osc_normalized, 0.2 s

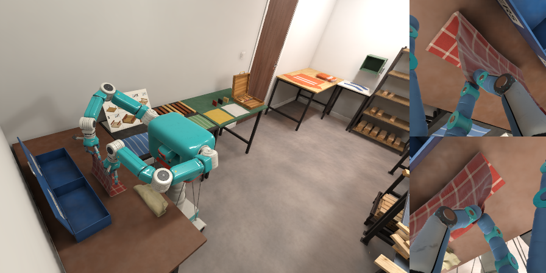R 442 -315 185, -1 -1 -100, -100 -2 1, 0, tips 0 -4 122, 83 0 119, 0 8 122, -75 0 121. L 456 -99 184, 10 -26 -96, 99 -6 12, 0, tips 0 2 124, 75 0 122, 0 -5 127, -83 0 119. Base. Camera 868 783 1116, -68 -47 -56, -65 75 15

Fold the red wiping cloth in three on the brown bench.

[-0.139, 0.011, -0.136, 0.000, 0.000, 0.000, 1.00, 0.000, 0.000, 0.000, 0.000, 0.000, 0.000, 0.000, 0.000, 0.000, 0.000, 0.000, 0.000, -0.140, 0.011, -0.132, 0.000, 0.000, 0.000, 1.00, 0.000, 0.000, 0.000, 0.000, 0.000, 0.000, 0.000, 0.000, 0.000, 0.000, 0.000, 0.000, 0.000, 0.000, 0.000]
